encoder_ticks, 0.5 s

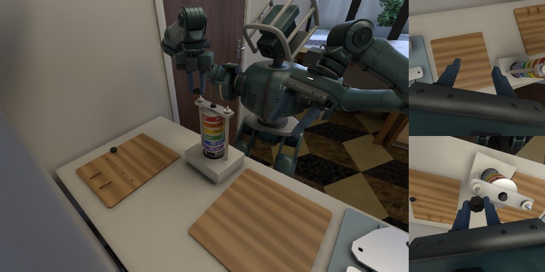R joints 140 37 -103 90 -50 108 -141, 393 -178 313, 0 0 -100, -28 96 0, 27. L joints 118 42 -76 95 -78 87 23, 492 128 321, 47 -34 -81, -59 -81 0, 63. Torso joints 243. Base. Camera 914 168 573, -69 -43 -59, -50 86 -4
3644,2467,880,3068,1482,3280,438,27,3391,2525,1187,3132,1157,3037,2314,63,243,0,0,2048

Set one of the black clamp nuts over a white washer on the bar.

3642,2471,891,3085,1490,3278,424,16,3391,2525,1187,3132,1157,3037,2314,63,243,0,0,2048
